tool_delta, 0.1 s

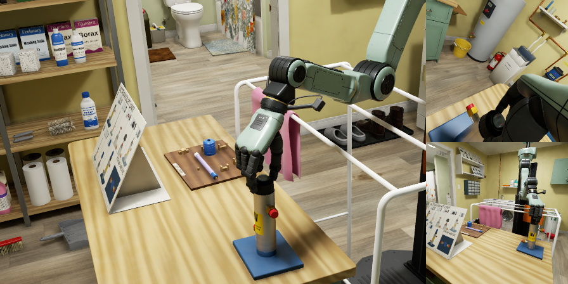R 71 612 1092, 0 100 1, -71 1 -70, 31, tips 19 21 148, 19 91 150, 8 52 89, -13 48 80. Camera 830, -3 42 91, 100 8 0

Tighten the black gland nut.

R500501500499501466501t500500500i500500500m500500500r500500500
